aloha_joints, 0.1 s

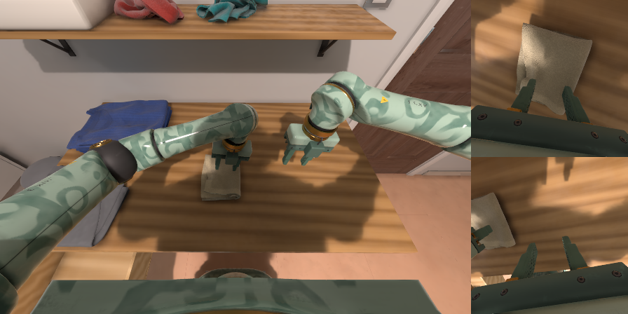R joints 83 47 -81 117 -132 105 35, 432 -172 923, 1 10 -99, 1 -99 -10, 45. L joints 69 8 -76 85 108 -136 -56, 462 31 843, 0 21 -98, 3 -98 -21, 48. Torso joints 302. Base. Head 0 54. Camera 153 0 1328, 58 0 -81, 0 -100 0
[1.209, 0.132, -1.334, 1.476, 1.880, -2.379, -0.970, 0.43, 1.452, 0.826, -1.416, 2.048, -2.300, 1.832, 0.619, 0.41, 0.302, 0.000, 0.000, 0.000, -0.001, 0.948]

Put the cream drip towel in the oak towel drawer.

[1.178, 0.006, -1.325, 1.326, 1.778, -2.327, -1.050, 0.43, 1.452, 0.826, -1.416, 2.048, -2.299, 1.832, 0.619, 0.41, 0.302, 0.000, 0.000, 0.000, -0.001, 0.948]
